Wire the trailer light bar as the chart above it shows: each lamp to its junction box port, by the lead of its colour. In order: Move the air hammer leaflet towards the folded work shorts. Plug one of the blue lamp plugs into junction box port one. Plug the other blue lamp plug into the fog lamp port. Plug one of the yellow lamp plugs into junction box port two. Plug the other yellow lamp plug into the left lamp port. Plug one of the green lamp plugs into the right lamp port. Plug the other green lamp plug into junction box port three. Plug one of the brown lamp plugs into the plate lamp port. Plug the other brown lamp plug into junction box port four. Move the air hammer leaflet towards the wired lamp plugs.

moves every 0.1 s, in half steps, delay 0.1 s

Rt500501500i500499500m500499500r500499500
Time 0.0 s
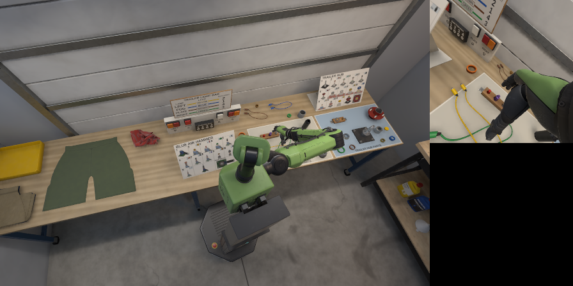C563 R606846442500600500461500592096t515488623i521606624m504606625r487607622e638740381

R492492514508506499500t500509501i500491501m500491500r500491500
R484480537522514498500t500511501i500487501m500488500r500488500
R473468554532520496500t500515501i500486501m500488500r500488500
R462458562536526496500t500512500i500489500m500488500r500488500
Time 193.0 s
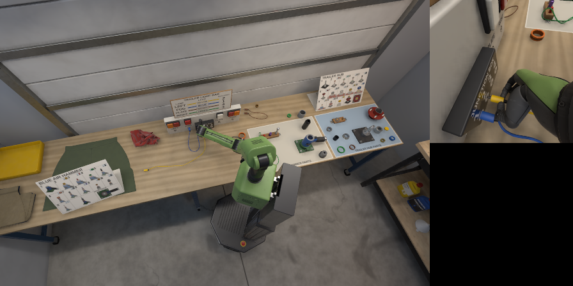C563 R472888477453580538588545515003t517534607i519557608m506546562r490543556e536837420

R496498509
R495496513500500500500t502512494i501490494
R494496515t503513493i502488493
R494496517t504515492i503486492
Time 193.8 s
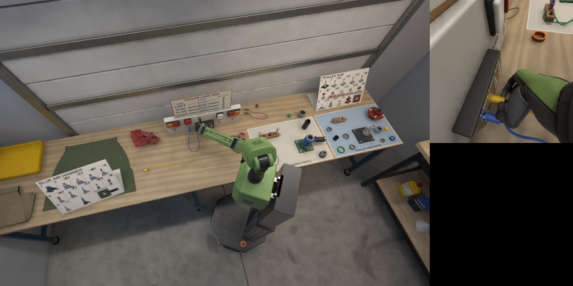C563 R472887480454580538589544515002t516534606i519558608m506546562r490543556e534836422

hold
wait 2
R497500505
R500502502500500500500t504514493i503486492
R500502502t501505498i501495498
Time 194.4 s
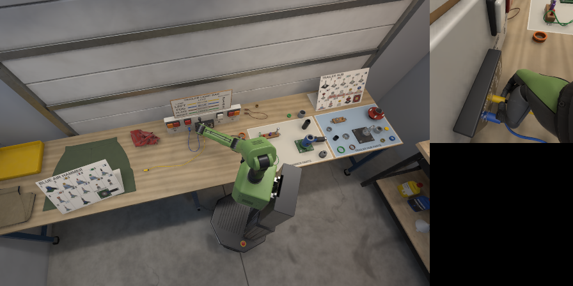C563 R472887480454580538589544515002t516535606i518558608m506546562r490543556e534836422

Rt500499500i500501500
Rt500498500i500502500
Rt500497500i500503500
Rt500496500i500504500
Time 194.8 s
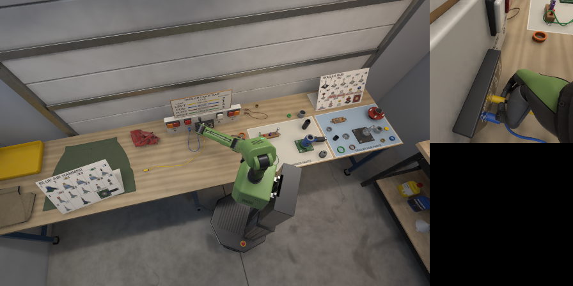C563 R472887480454580538589544515005t516533607i518559608m506546562r490543556e534836422

Rt500492500i499510499m500499505r500498504
Rt501492501i499508500m500499506r500499505
Rt501496500i499505500m500498508r500499505
Rt501500500m500499507r500499506
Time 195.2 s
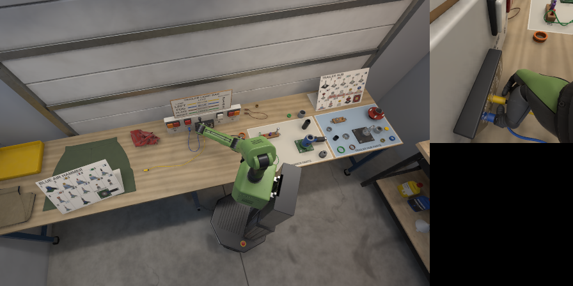C563 R472888481454580537589544515014t516527606i518566608m506545565r490542558e534836422

Rr500499505
Rm500500503r500499504
hold
Rm500500501
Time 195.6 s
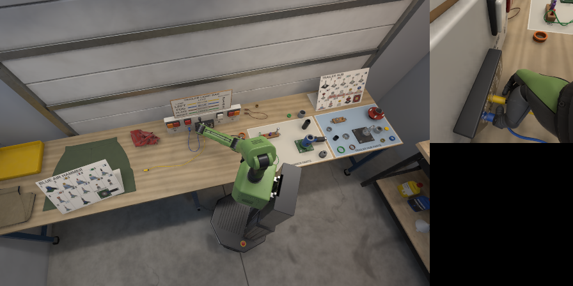C563 R472888480454580537589544515016t517525607i517569608m506543573r490541565e534836422

hold
R500498498
R506488491500500498500
R515476483501498496500
R521472472503494497500
R524472463504488499500
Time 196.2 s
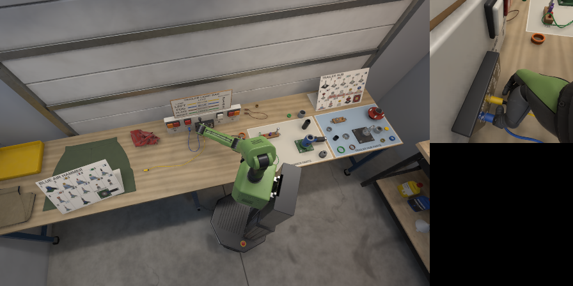C563 R473885479455581537589543516016t517525607i517569608m506543574r490540566e536836422

R527474451506482501500
R532474448507480504500
R549476469512482503500
R565476496518486500500
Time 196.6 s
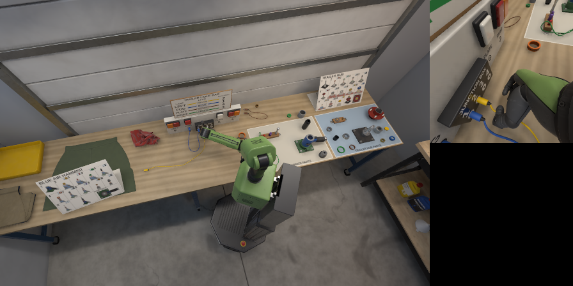C563 R479879469450579535586542527016t517525607i517569608m506543574r490540566e548839419

R566476508518486500500
R556478506516488500500
R532486502510492500500
R510494500
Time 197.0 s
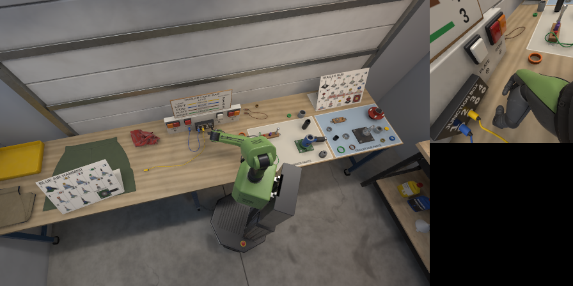C563 R490875469446575539583539540016t517525607i517569608m506543574r490540566e567834423

hold
hold
hold
hold
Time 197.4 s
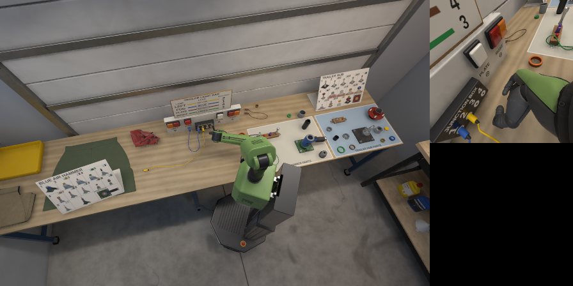C563 R493873469445573540582538543016t517525607i517569608m506543574r490540566e569833423

B498500503
R500500500 B491500514
B481500530
R502498499 B472499545
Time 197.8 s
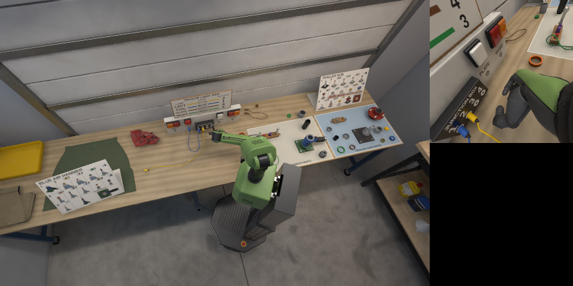C563 R492874468445573539581538544016t517525607i517569608m506543574r490540566e569833423

R503496497 B464498558
B458497567
B454497571
R500500500 B453497573
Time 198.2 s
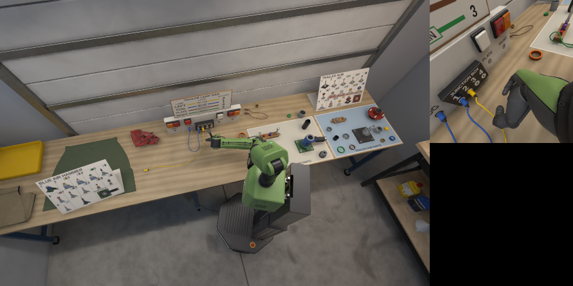C563 R485873453439573530573538556016t517525607i517569608m506543574r490540566e568833421

B455497571
B458497567
B463498557
B471498545
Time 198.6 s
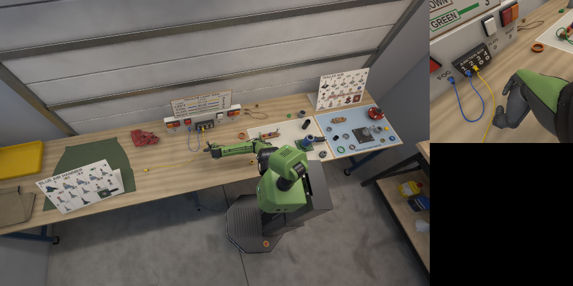C563 R480873432434573517560538570016t517525607i517569608m506543574r490540566e567833418

B480499531
B490499515
R499502502 B502500507
B515500512
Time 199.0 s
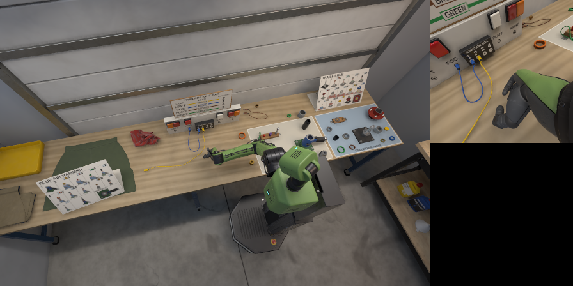C563 R479873422433573510553538576016t517525607i517569608m506543574r490540566e567833417

B529500524
R493502496 B541501535
B552502545
R494502497500500500500 B559502551
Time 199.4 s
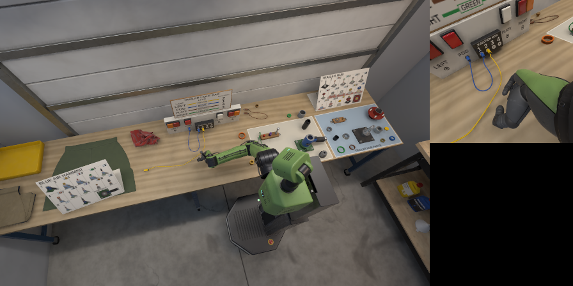C563 R464873414432573506548538579016t517525607i517569608m506543574r490540566e552833414

R497500497 B563503554
B564503555
B563503553
B558503548
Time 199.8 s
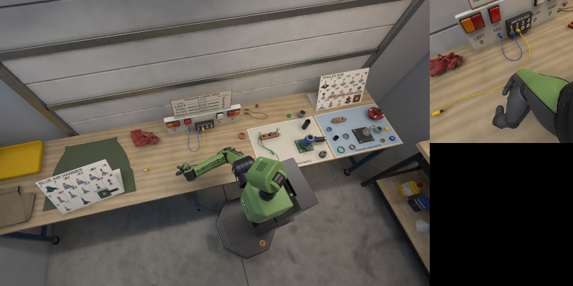C563 R427873387432573496536538585016t517525607i517569608m506543574r490540566e515833400

B549502542
B539502532
R506498503 B526501521
B513501509
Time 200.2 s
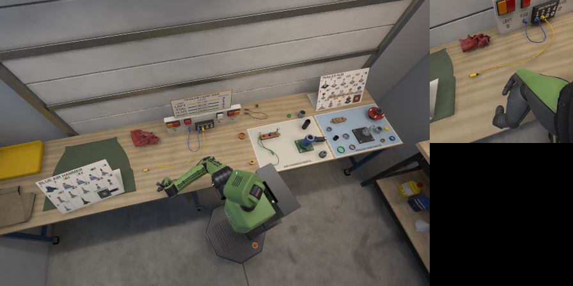C563 R399874361433573487525538589016t517525607i517569608m506543574r490540566e485833385

R505498504
hold
R504498503
hold
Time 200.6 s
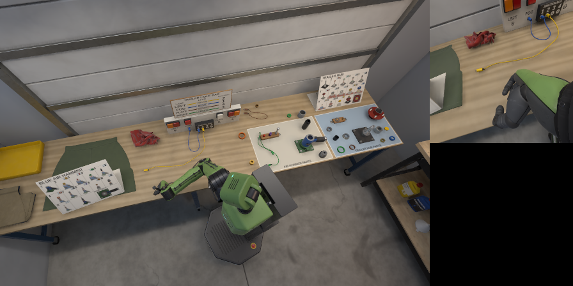C563 R396873358433573486523538589016t517525607i517569608m506543574r490540566e481833383

hold
hold
hold
R485510519506494499500 B500500500
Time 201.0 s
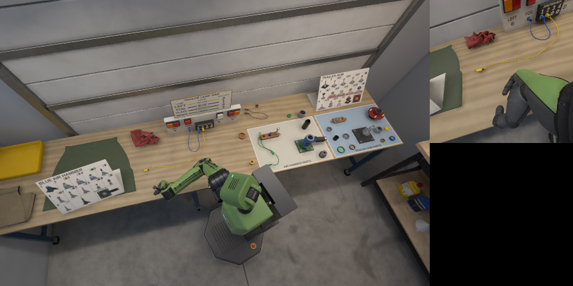C563 R396873358433573486523538590016t517525607i517569608m506543574r490540566e482833383

R469522539513486495500
R457530559520480491500
R453532573524478489500
R452532587527476490500
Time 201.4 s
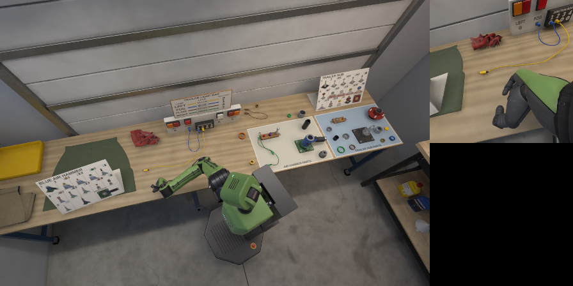C563 R391877365437576487517529594016t517525607i517569608m506543574r490540566e479831385

R454528595527474490500
R459522597527476490500
R468514592524480489500
R476508581520484491500
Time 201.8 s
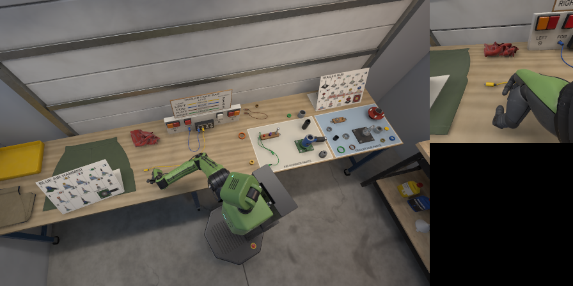C563 R382884384445583492501511599016t517525607i517569608m506543574r490540566e475826390

R482504571519486492500
R486500558515490494500
R490498544512492496500
R495498525
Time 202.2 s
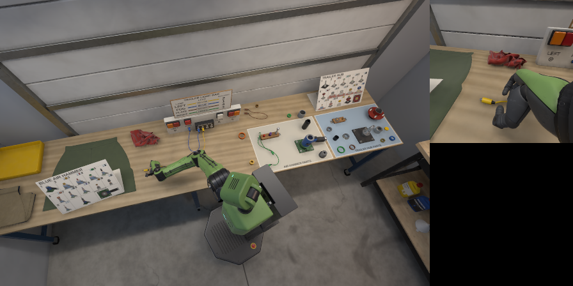C563 R377886399451587497490498600016t517525607i517569608m506543574r490540566e472822392

R499498510
R501498502
hold
hold
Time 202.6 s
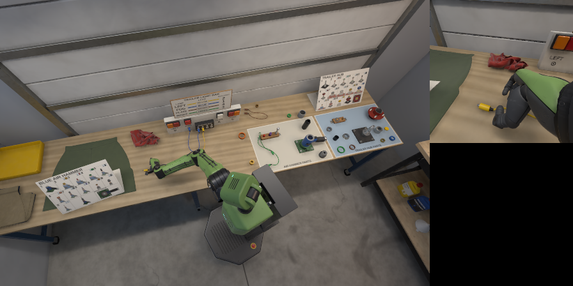C563 R377886403451587498488495599016t517525607i517569608m506543574r490540566e472821393

hold
R484500495499500498500
R468504492500500496500
R463512490496500493500
R467520490496502493500
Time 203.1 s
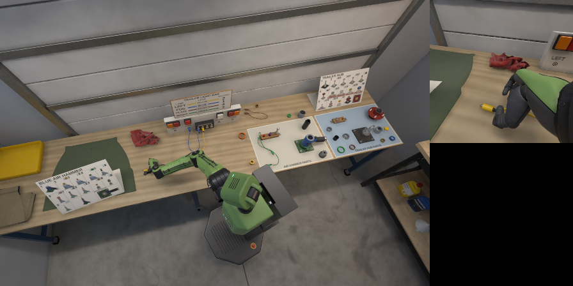C563 R375886402452588498489496599016t517525607i517569608m506543574r490540566e469822390

R477526492494502494500
R486530496495500496500
R495532498495500498500
R497530499495500498500
